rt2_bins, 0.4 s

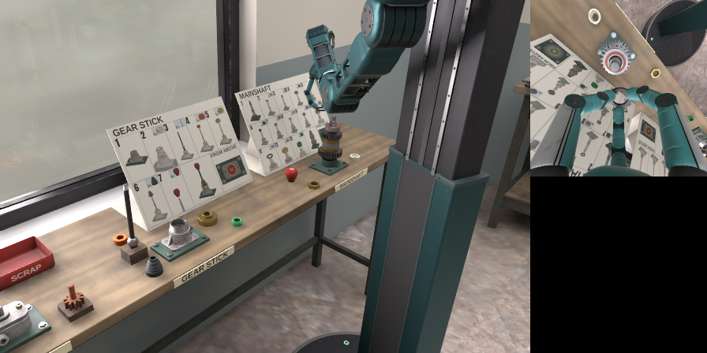R -106 -515 237, 0 1 -100, 81 58 0, 23, tips 0 -15 151, 19 11 152, -19 11 152. Base. Camera 720 752 739, -39 -80 -46, -90 43 2

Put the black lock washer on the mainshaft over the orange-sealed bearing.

0 97 136 110 126 127 128 241 128 128 128 128 128 128 128 128 128 128 128 128
